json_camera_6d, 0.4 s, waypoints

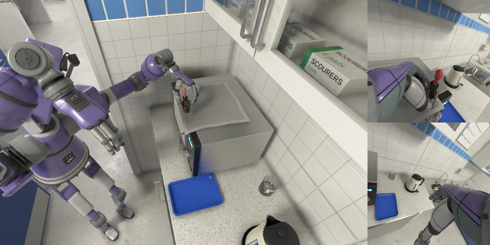R -216 33 518, 0 68 73, 86 37 -35, 96, tips 15 -12 123, 21 106 124, 4 106 125, -13 107 122. L 9 -93 855, -2 100 4, -100 -2 4, 34, tips 14 -23 124, 21 -72 126, 4 -72 125, -12 -66 122. Camera 1857, 0 -68 -73
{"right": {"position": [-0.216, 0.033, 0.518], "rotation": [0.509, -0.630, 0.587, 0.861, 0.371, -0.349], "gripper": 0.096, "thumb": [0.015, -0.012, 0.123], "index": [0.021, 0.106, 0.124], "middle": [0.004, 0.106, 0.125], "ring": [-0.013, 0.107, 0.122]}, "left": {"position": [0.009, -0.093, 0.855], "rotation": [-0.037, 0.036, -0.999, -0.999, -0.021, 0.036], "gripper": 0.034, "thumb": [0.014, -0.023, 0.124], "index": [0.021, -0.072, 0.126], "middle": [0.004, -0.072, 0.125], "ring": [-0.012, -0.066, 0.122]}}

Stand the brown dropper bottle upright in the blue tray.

{"right": {"position": [-0.216, 0.033, 0.518], "rotation": [0.509, -0.630, 0.586, 0.861, 0.371, -0.349], "gripper": 0.096, "thumb": [0.015, -0.012, 0.123], "index": [0.021, 0.106, 0.124], "middle": [0.004, 0.106, 0.125], "ring": [-0.013, 0.107, 0.122]}, "left": {"position": [-0.043, -0.007, 0.833], "rotation": [-0.121, 0.035, -0.992, -0.987, -0.111, 0.116], "gripper": 0.019, "thumb": [0.018, -0.040, 0.120], "index": [0.020, -0.057, 0.122], "middle": [0.004, -0.069, 0.124], "ring": [-0.012, -0.066, 0.122]}}
